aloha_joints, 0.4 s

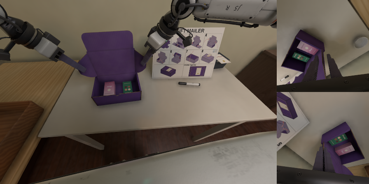R joints 114 43 -105 99 -77 62 11, 545 -120 958, 32 32 -89, -70 71 1, 2. L joints 106 51 -95 95 -77 69 -5, 555 189 959, 30 -34 -89, 75 66 -1, 30. Torso joints 273. Base. Camera 144 -14 1235, 61 -12 -78, -19 -98 0
[1.854, 0.897, -1.666, 1.664, -1.339, 1.212, -0.084, 0.23, 1.982, 0.744, -1.827, 1.736, -1.351, 1.088, 0.190, 0.02, 0.273, 0.000, 0.000, 0.000]

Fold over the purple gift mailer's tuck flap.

[1.901, 0.836, -1.594, 1.542, -1.293, 1.320, -0.349, 0.00, 1.980, 0.740, -1.828, 1.731, -1.350, 1.090, 0.188, 0.00, 0.273, 0.000, 0.000, 0.000]
